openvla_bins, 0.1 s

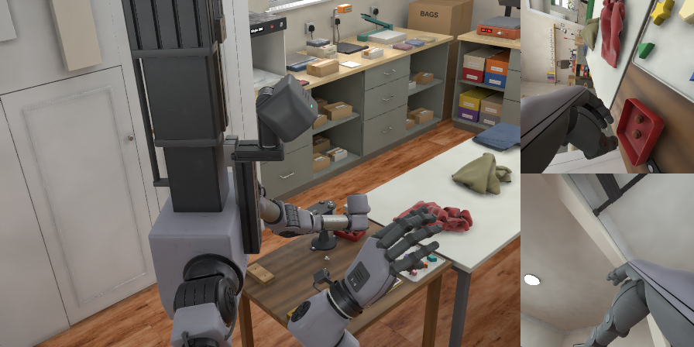R 260 110 864, 94 -27 19, -9 -76 -65, 96, tips 15 -12 123, 26 105 124, 5 106 125, -16 106 122, -40 102 103. L 363 178 2107, -36 48 80, -76 35 -55, 21, tips 15 -28 124, 22 -64 125, 5 -64 126, -12 -42 57, -28 -40 52. Base. Camera 1232, -7 -89 -46

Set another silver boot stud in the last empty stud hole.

128 128 128 128 128 128 255 128 128 128 128 128 128 128 128 128 128 128 128 128 128 128 128 128 128 128 128 128 58 128 128 128 128 128 128 128 128 128 128 128 129 128 127 130 128 128 128
